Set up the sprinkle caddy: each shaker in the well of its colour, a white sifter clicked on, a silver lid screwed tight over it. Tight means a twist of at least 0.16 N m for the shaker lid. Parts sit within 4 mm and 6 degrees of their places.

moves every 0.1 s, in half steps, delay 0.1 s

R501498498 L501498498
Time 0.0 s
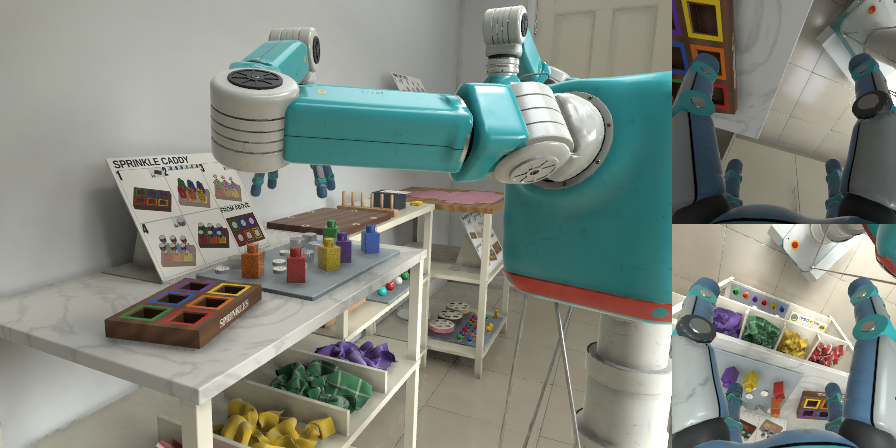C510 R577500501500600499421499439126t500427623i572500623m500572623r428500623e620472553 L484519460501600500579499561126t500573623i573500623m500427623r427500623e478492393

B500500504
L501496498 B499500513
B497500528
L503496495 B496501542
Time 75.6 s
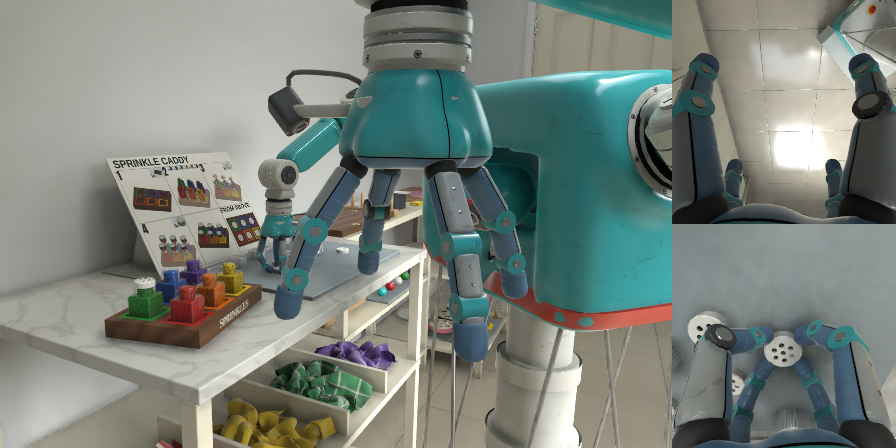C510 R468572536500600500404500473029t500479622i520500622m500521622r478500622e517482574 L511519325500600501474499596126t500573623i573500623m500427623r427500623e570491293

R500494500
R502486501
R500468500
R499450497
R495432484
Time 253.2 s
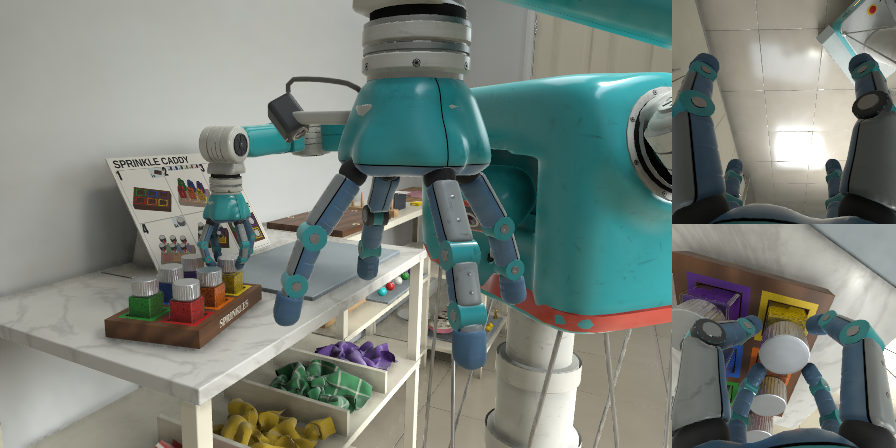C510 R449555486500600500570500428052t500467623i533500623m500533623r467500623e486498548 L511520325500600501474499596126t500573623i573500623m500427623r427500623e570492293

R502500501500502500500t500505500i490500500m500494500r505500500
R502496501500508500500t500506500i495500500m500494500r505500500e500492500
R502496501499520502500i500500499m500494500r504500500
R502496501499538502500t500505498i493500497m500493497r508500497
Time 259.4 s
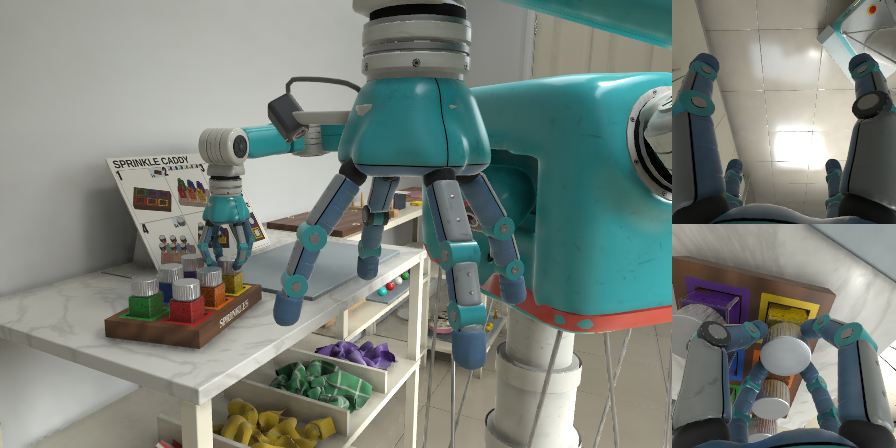C510 R449556486500600500565500424040t500473622i526500622m500527622r473500622e486498548 L511520325500600501474499596126t500573623i573500623m500427623r427500623e570492293

R502496501500538500500t500508498i488500496m500487496r512500497
R500496500500568500500t500519492i473500487m500473487r527500488e500496500
R500496500500594500500t500524487i464500478m500463478r535500479
R500496500500608500500m500465478
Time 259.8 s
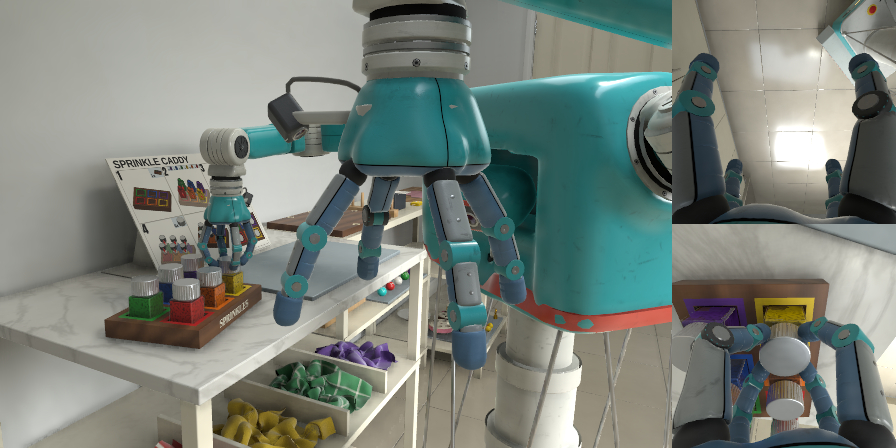C510 R449556486500600500533500405035t500476622i524500622m500525622r476500622e486497548 L511520325500600501474499596126t500573623i573500623m500427623r427500623e570492293

R502496501500610500500t500517492i473500486m500473486r526500486
R502496501500610500500t500515493i476500488m500476488r524500488
R502496501500610500500e500498500
R500496500500610500500
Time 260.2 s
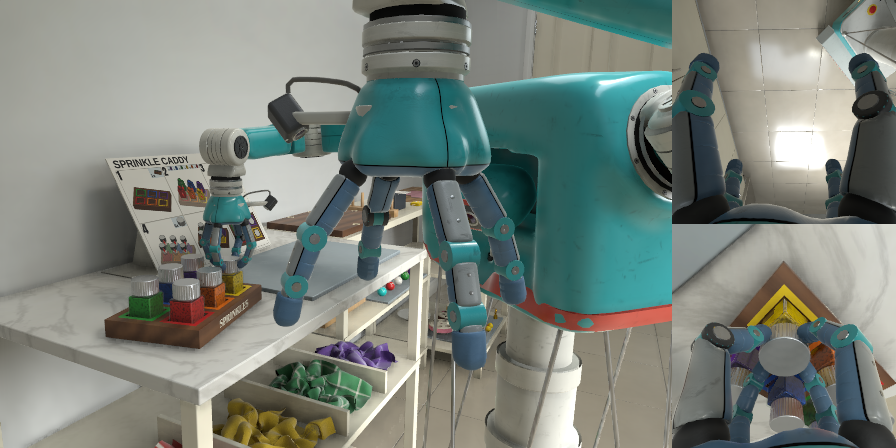C510 R449556486500600500444500417035t500476622i524500622m500525622r476500622e486498548 L511520325500600501474499596126t500573623i573500623m500427623r427500623e570492293

R500496500502610501500
R500496500500610500500
R502496501499610502500
R502496501500612500500e501496503
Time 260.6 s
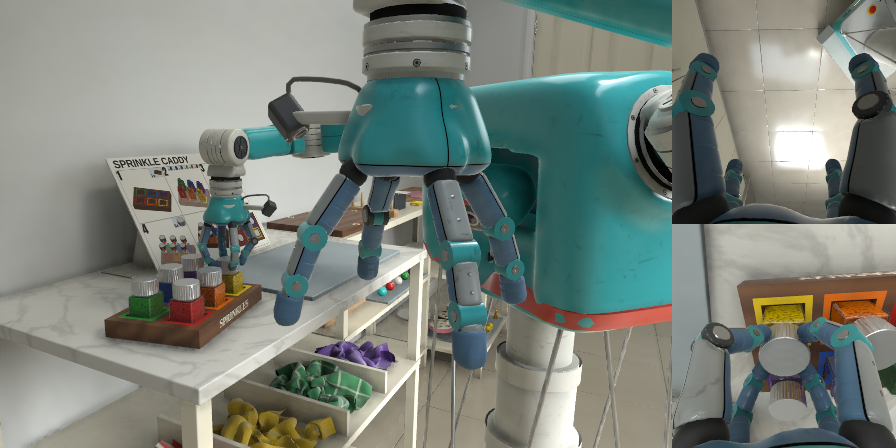C510 R449556486500600500403500475035t500476622i524500622m500525622r476500622e486499548 L511520325500600501474499596126t500573623i573500623m500427623r427500623e570492293

R502496501500608500500
R500496500500592500500
R500496500499572502500
R500496500501552503500
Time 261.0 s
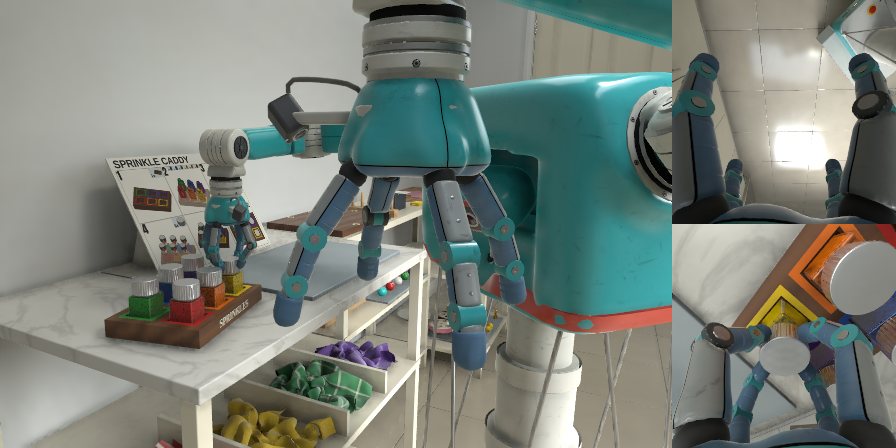C510 R449556486500600500414500551035t500476622i524500622m500525622r476500622e486499548 L511520325500600501474499596126t500573623i573500623m500427623r427500623e570492293

R502496501502538501500
R501496503500532500500
R499496502500532500500t500516492i474500486m500474486r526500486
R499496502500532500500t500519490i471500483m500470483r529500483
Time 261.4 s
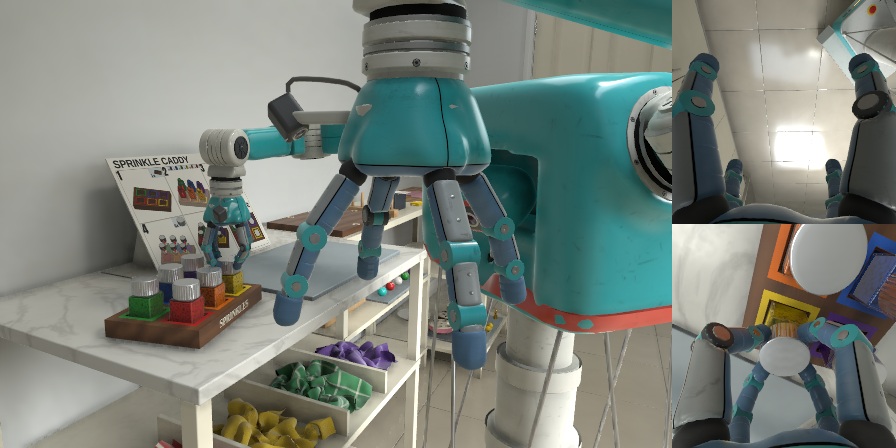C510 R449556486500600500431500572035t500476622i524500622m500525622r476500622e486500548 L511520325500600501474499596126t500573623i573500623m500427623r427500623e570492293

R500496500499530502500t500521488i468500480m500468480r532500480
R500496500499524502500t500522488i466500479m500466479r533500479
R500496500500516500500
R502498501500500500500
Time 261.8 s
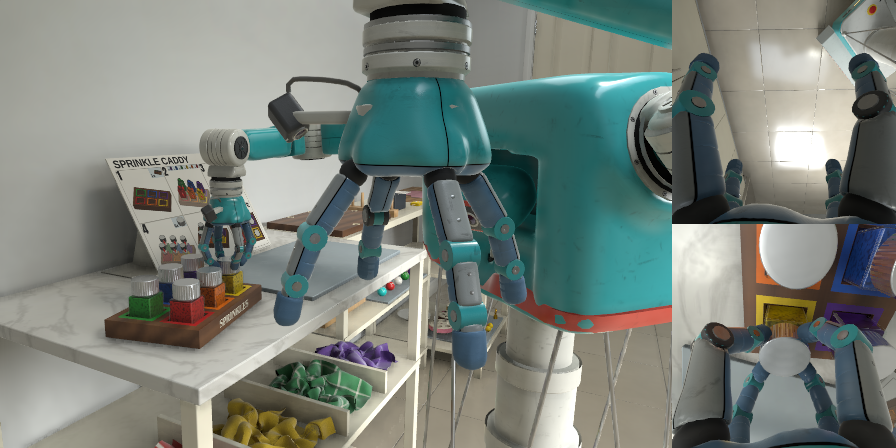C510 R449556486500600500444500583035t500477621i524500622m500525622r476500622e486500548 L511520325500600501474499596126t500573623i573500623m500427623r427500623e570492293

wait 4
Rt500521489i468499480m500468480r532499480
R500496500t500511496i483500493m500483493r517500493
R500494500t500499500i500500501m500500501r500500501
R500492500t500498500i501500500m500501500r499500500
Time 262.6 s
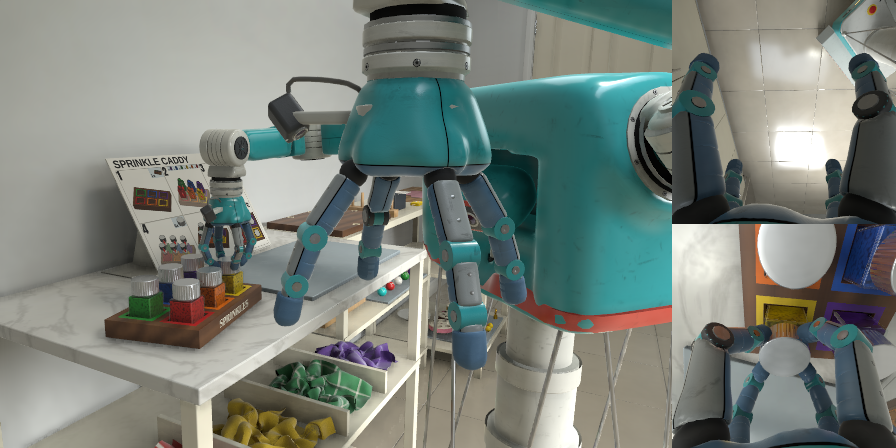C510 R449556486500600500442500582036t500476622i525500623m500525623r475500623e486500548 L511520325500600501474499596126t500573623i573500623m500427623r427500623e570492293

R502488501t500497500i502500500m500502500r498500500
R502472501t500497499i503500499m500503499r497500499
R503450499t500494501i506500500m500506500r494500500
R505430498t500494501i507500500r494500500
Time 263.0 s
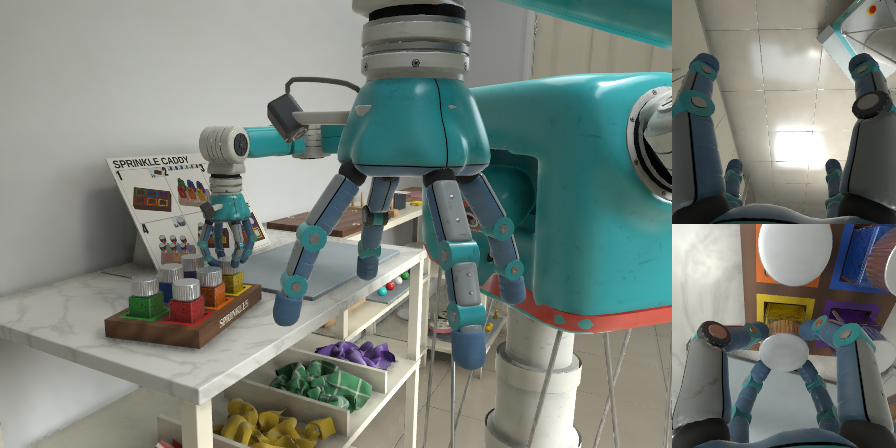C510 R449552486500600500442500582042t500472622i527500623m500528623r473500622e486497548 L511520325500600501474499596126t500573623i573500623m500427623r427500623e570492293

R512416495
R526412484
R543416472502500501500
R554436464m500501500
